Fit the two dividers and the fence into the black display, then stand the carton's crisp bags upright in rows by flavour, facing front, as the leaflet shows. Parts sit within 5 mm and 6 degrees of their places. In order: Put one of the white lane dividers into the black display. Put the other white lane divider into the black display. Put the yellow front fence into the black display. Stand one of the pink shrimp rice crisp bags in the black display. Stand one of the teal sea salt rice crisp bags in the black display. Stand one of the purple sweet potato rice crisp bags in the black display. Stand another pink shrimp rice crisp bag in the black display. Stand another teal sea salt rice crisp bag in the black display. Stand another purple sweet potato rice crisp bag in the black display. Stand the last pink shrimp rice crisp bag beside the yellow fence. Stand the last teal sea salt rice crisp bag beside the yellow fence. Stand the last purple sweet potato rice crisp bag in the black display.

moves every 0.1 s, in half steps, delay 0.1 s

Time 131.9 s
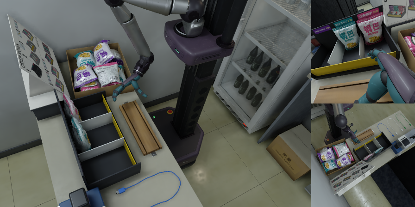C550 R485735447518564426402510485096t515468611i521626610m504627611r488626609l470621588e466625497

R453450581546488504500i500498502m500497502r500499501
R453450581546488506500m500499500
R453450579546490506500t500504502i500498501m500498500r500498501l500499501
R455450579546490506500t501500500i500499500m499500500r500499501e577390479
R455450577546490506500t500502501i500498501m500499501r500498501l500499502
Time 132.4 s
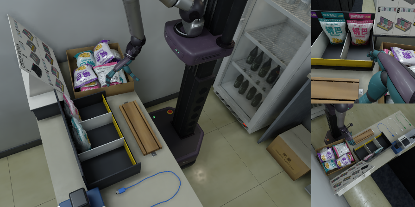C550 R475725466520586453403513481096t515471612i521623612m504624612r488625610l471620589e478595495

R453452579546490506500t500499500m500498502
R453452579546490504500i500501500m500501500r500498501l501499502
R453454579546490504500t500503502i500499501m500499500
R453454579546488504500t500500501i500501500m500501500r500499501
R455458579546488506500t500502501i500498501m500498501
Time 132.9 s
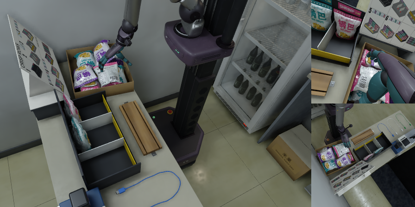C550 R464716484519597486404516478096t515472614i521623613m504624613r488622611l472618591e493577492

R455464579546488506500t500499500i500499501m500498502
R455476581546490506500t500501500i500498501m500499500
R452486585546490504500t500498499i500501500m500501500r500501500
R452502587546490506500t500499499i500501500m500500501
R451514591546490506500t500497498i500502498m500501499r500502498l499502498
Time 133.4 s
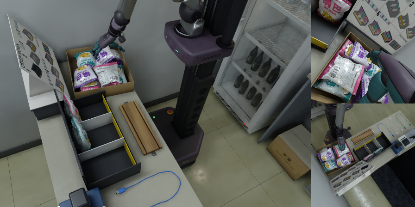C550 R454710503516597520405520477096t515472614i521622614m504623614r488623612l471618591e500572487

R450532595546490506500i500501499
R450546597546488506500t500497498i500503498m500503498r500503497l499503497e449620381
R449558600546488506500e443652380
R449564600546488506500t500497497i500503497m500503497r500503498l500502498
R449566599546488506500m500502498
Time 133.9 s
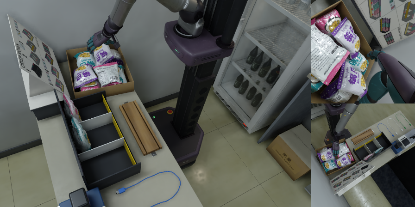C550 R444717522511586549406525477096t515469612i521625612m504625613r488626609l470621588e491591466

R452566595544490506500i500502498m500502498r500502498l500501498
R461556578535490506500
R471542558526492505500
R486524534
R495512517
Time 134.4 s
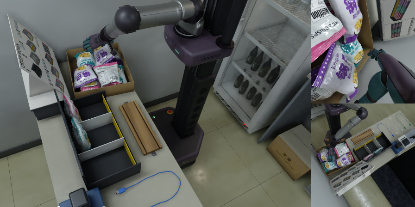C550 R434729542504568573407528478096t515466609i521627609m504628611r488628606l471621588e483625452

hold
R502502502502500502500
hold
R502500500
hold
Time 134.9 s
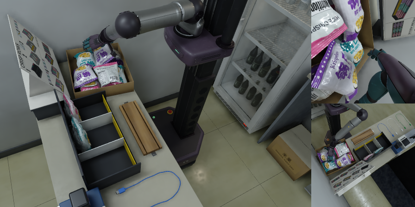C550 R433730543502567574407528478096t515466609i521627609m504628611r488628606l471621589e483630451

R502504502495502493500t500502501i500498501r500497503l500501500
R499512504485506481500t500505503i500497502m500499501
R495518505479510472500t500505504i500494504m500495504r500496504l501498502
R491518506475512469500i500496504r500496503
R489516506475512469500i500496503m500495504r500495504l501498503
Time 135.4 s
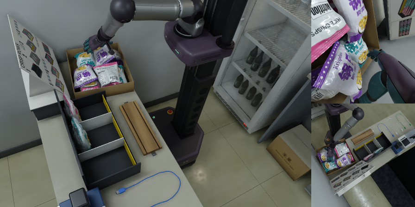C550 R434733543514572568409537479096t515471612i521623612m504625613r488625610l471620589e478620462

R487512506475512471500t500501501i500496503m500495504r500495503l501497504
R487510506474512473500t500501501i500495504m500495504r500495504l501496504e496444747
R497520508478510476500t500502501m500496503
R515540507481508480500t500501500i500499500m500499500l500498502
R533558508488504488500t500502501i500499500m500499500
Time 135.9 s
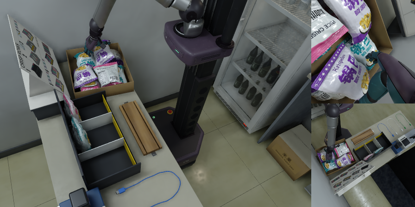C550 R432737544533577555416551479096t515473614i521618617m504618618r488618615l472616594e473603509

R543568510493502495500i500499500m500499500
R545564510t500503502i500496502m500498501
R541552510t500503503i500494505m500494505r500494503l500495504
R527532507t500511507i500490506m500489507r500488506l500489508
Rt500511506i500489506m500489506r500488506
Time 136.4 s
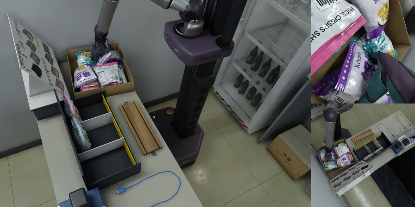C550 R440751546538578550419554478096t515477617i521615619m504614621r488615617l472612597e471612516

R506504501t500510505i501485505m500488503r500489504l500489507
R502498500t500514503i501488503m500488501r500489501l500491505
R502496500i501490502m500487500r500487500l500493504
R502494502t501510501i500505498m500489500r500488500l500492504
Rt501507500m500495500r500494500l500496502
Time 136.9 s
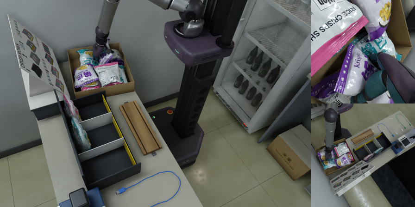C550 R441751546538578550419554477088t514495624i521601624m504596625r488597621l472597606e470613515

R500496500t500507500i500507498m500496500r500495500l500496501
Rt500500501i500493503m500502500r500499500l500501500
Rt500504502i500488504m500500501r500498500l500501500
R502498500t500509501i500487503m500498500l500500501
Rt500511501i500490502r500497500
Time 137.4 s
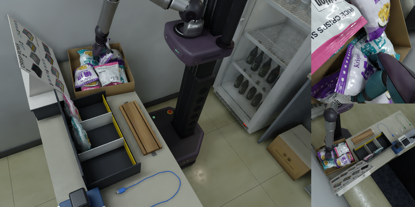C550 R440751546538578550419554478084t515499625i521601625m504595626r488593621l472594607e470612515

hold
Rt500506500i500493501m500496500r500496500l500498501
hold
Rt500505500
Rt500505500i500494500m500497500r500496500l500497501
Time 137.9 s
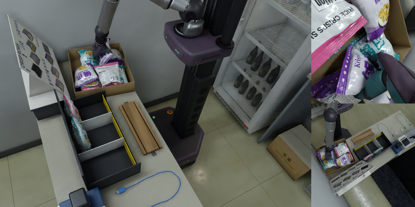C550 R440751546538578550419554478069t515508625i521595626m504590625r488591621l472591608e470612515

Rt500505500i500494500m500496500r500496500l500497501
R504498501i500494500r500496500
R506476501m500496500r500495500l500497500
R508444501t500501500l500497500
R509414504t500500499r500495500l500497500
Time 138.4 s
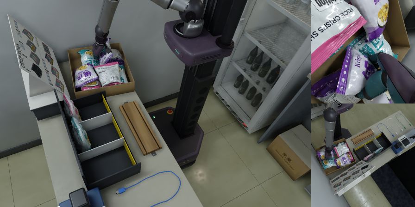C550 R441749546538578550419554478064t515511625i521592626m504587626r487587621l472587609e471611516

R511394504t500499500i500498500
R513400506t500499500
R509418504i500498500r500497500l500498500
R508446503
hold
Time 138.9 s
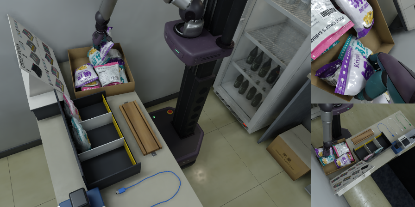C550 R443730547538578550419554478067t516507625i521591626m504586626r487584621l472585609e479595519

Rt499501500
hold
hold
hold
hold
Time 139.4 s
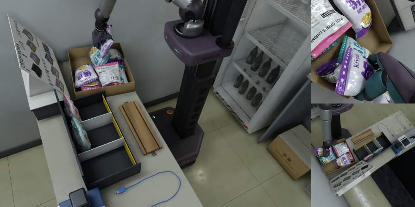C550 R443728547538578550419554478067t515506625i521591626m504586626r487584621l472584609e481592520

hold
hold
hold
hold
hold
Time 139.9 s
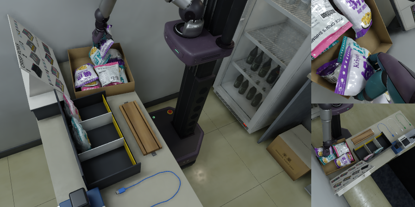C550 R443728547538578550419554478067t515506625i521591626m504586626r487584621l472584609e481592520

Rt500501500
hold
hold
hold
hold
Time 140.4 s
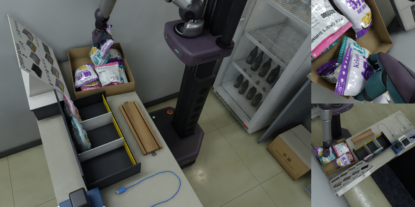C550 R443728547538578550419554478068t516505624i521591626m504586626r487584621l472584609e481592520

hold
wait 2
R503476494
R506458491
R506444489
R508448491
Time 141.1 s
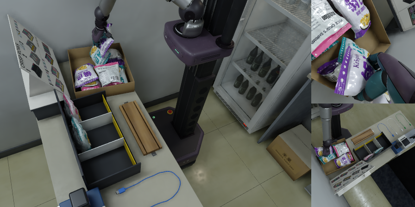C550 R443724547538578550419554478068t516505624i521591626m504586626r487584621l472584609e483590520

R505464493e523476510
Re510488510
R502494498
hold
hold
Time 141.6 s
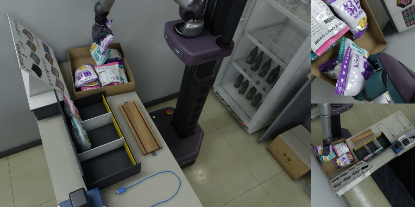C550 R444718546538578550419554478068t516505624i521591626m504586626r487584621l472584609e487585522

hold
hold
hold
hold
hold
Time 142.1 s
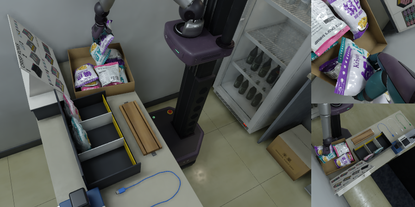C550 R444718546538578550419554478068t516505624i521591626m504586626r487584621l472584609e487585522

hold
hold
hold
hold
hold
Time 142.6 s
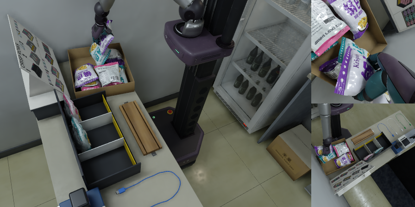C550 R444718546538578550419554478068t516505624i521591626m504586626r487584621l472584609e487585522

hold
hold
hold
hold
hold
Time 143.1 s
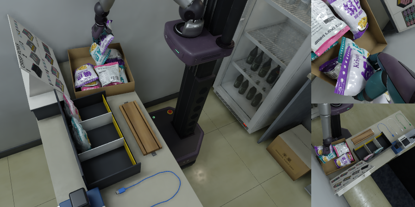C550 R444718546538578550419554478068t516505624i521591626m504586626r487584621l472584609e487585522

hold
hold
hold
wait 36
R502520502
R501544504
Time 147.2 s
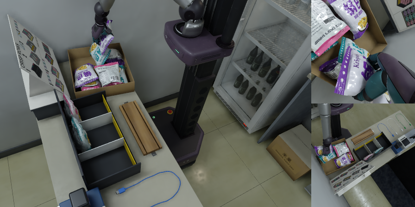C550 R444718546538578550419554478068t516505624i521591626m504586626r487584621l473584609e487585522

R501562506
R501566508499500504500
R505564507496500513500
R509558504494498523500
R512550502490496533500
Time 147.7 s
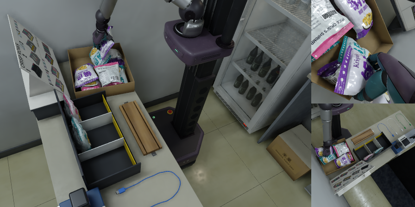C550 R443730547537579549418552477068t516505624i521591626m504586626r487584621l472584609e480593519

R512542500489496537500i500499500
R512536502487496540500
R509536504488496543500
R509538504488496543500
R509538504489496541500
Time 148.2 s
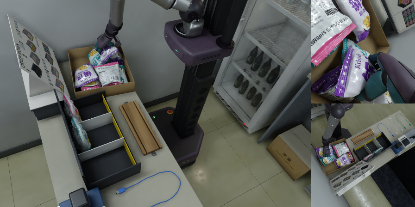C550 R445741547513590542408527472067t516505624i521590626m504585625r487584621l472584609e472606500

R509534506489498537500
R509528506491498529500t499502500
R508518503494498519500t499498500i500503500m500504500r500504501l500505499
Rt499490500i500509500m500513500r500514501l500513497
Rt499485499i500510500m500518500r500519500l500517495
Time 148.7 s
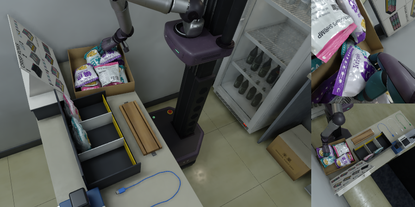C550 R445747547490593536405502469068t516505624i521591626m504586625r487584622l472585609e467620501

R502502500t500486499m500516500r500517499
Rt501491498i500507498m500511499l500507496
Rt501496498i500506498m500503499r500503500
Rt500499499i501505498
Rt500501500
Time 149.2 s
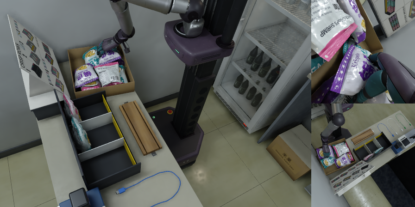C550 R445748547488593536405500469096t515486622i521605624m504606625r487605621l473600604e467621502

Rt502502501i501500500
Ri500497501
Rt502503502i500497502
hold
Rt499503501
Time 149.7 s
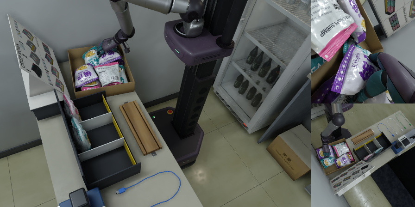C550 R445748547489593536405500469096t517487622i521605624m504605625r487605622l473600605e467621502

Rt498504501i499498501
Rt498504501
Rt498505501
Ri500499500
hold
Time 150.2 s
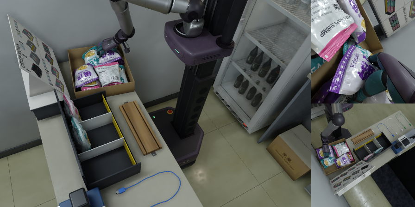C550 R445748547489593536405500469096t515489623i520603625m504605625r487605622l473600605e467621502

hold
Rt501504501i501502499
Rt502504501i501504499
Rt502502500i501505498
Rt502500499
